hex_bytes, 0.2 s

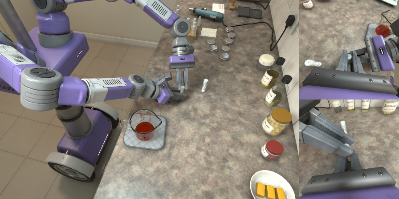R 117 641 548, 83 50 25, 30 -2 -95, 15. L 117 595 549, 4 70 -72, -100 1 -5, 15. Camera 664, -2 77 63, 100 3 0

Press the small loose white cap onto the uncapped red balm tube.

800800800800800800FFB7EB801814800800800F0F
